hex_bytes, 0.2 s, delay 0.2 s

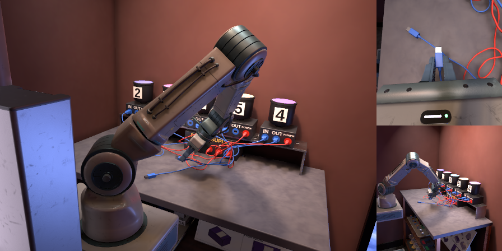R 8 426 938, -54 82 19, 33 0 94, 15. Base. Camera 502, 2 30 95, 100 -6 0

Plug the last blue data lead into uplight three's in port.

8EB894774684814A2DFFF800800800
